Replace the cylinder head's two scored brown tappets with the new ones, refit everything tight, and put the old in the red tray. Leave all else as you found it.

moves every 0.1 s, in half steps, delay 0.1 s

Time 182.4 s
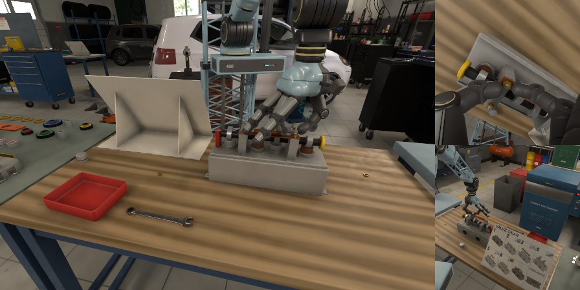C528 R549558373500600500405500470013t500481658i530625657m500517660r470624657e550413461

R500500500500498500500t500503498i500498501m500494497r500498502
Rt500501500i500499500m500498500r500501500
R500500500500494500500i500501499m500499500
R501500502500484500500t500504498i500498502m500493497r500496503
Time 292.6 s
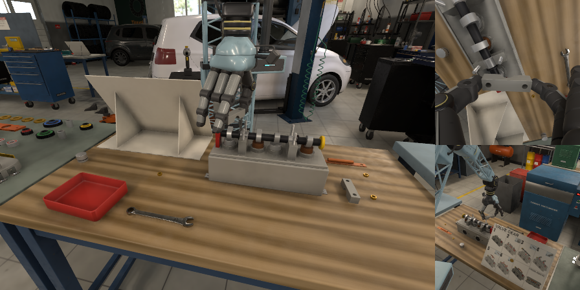C528 R509546381499600502440501420075t500448676i530608670m500547678r470595676e521403468

R453510464500564500500
R461512467498554501500
R467514473498548501500
R466516476500544500500
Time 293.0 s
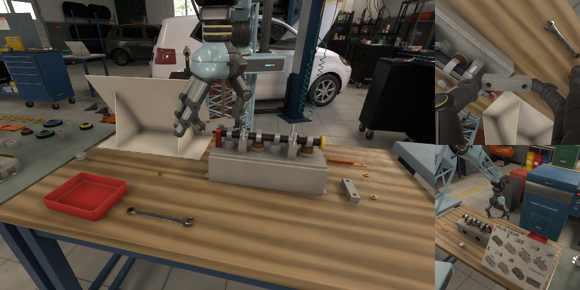C528 R498549372500600502408501462075t500448676i530608670m500547678r470595676e521410461

R469520476500540500500
R472522479498536501500
R476524481498534501500
R479526484500530500500
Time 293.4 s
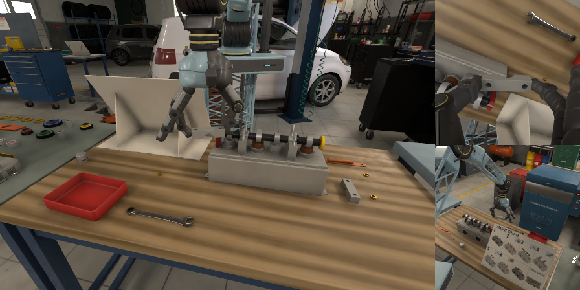C528 R492553367500600502400501491075t500448676i530608670m500547678r470595676e521415455

R480530486500526500500
R481532487497524500500
R485532489497520500500
R488536492500516500500
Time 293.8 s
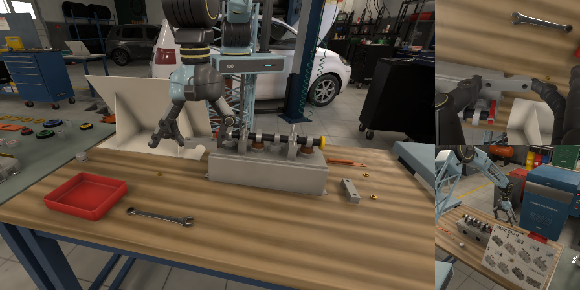C528 R488559364501600502401501511075t500448676i530608670m500547678r470595676e521421451

R491540492500512500500
R493544495498510501500
R495548497498506501500
R497558500
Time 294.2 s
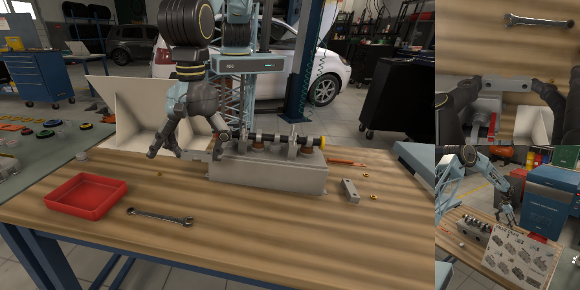C528 R486567363501600502402501520075t500448676i530608670m500547678r470595676e520426446

R499578498
R500594500
R502588499
R503566500
